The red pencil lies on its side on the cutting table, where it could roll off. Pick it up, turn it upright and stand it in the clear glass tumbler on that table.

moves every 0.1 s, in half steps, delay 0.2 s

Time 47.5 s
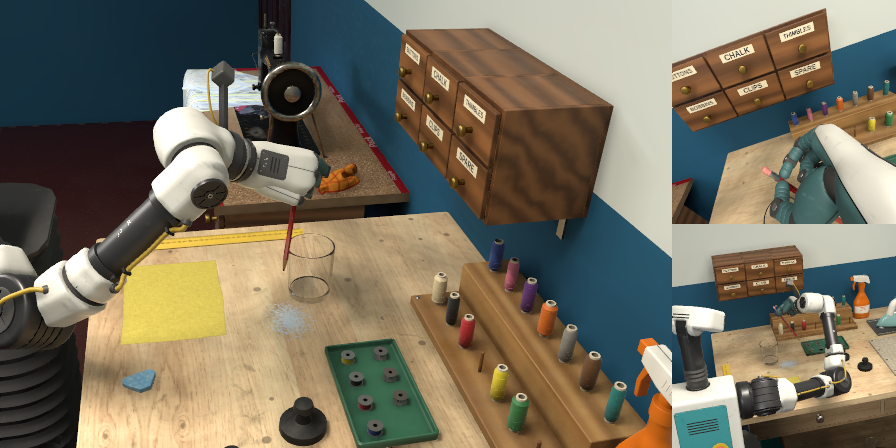C529 R491608493520557580597500476000t517534606i520551608m507545565r490542558l478541553e403636442

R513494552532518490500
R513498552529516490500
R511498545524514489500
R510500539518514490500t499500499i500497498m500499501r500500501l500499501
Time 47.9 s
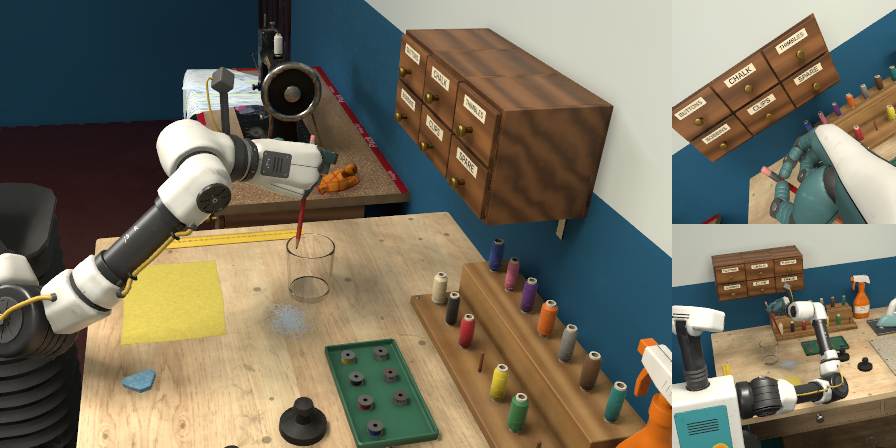C529 R495605503533535588594500465000t517534606i520551608m507545565r490542558l478541553e403642445

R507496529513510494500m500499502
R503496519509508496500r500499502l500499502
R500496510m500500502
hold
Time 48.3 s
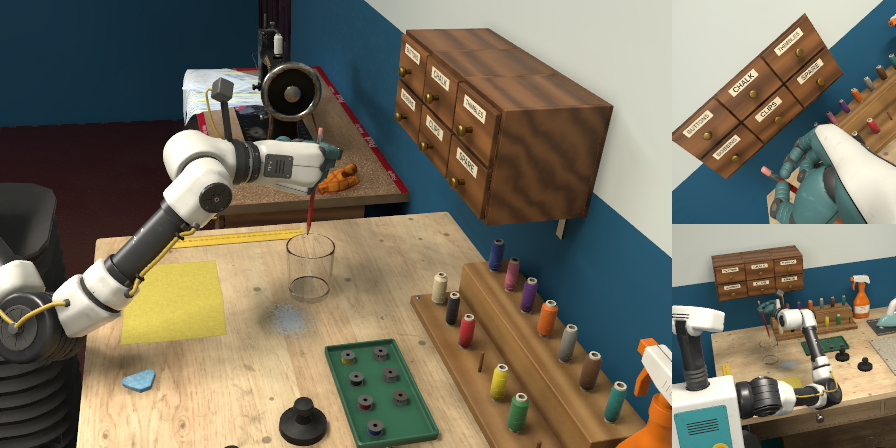C529 R498605511542521588590500457000t517534606i519551607m507544566r490542559l478541553e403648450

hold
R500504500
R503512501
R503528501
